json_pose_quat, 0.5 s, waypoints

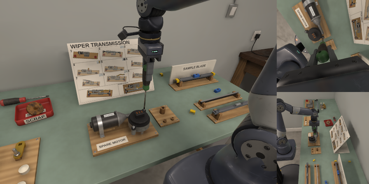R 416 113 1100, 0 -1 -100, 99 -15 0, 33. Base. Camera -22 348 1359, 75 -35 -56, -40 -92 4
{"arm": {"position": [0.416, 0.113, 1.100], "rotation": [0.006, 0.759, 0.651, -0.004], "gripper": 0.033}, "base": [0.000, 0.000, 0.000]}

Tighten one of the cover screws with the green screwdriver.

{"arm": {"position": [0.416, 0.114, 1.105], "rotation": [0.003, 0.941, 0.337, -0.006], "gripper": 0.024}}
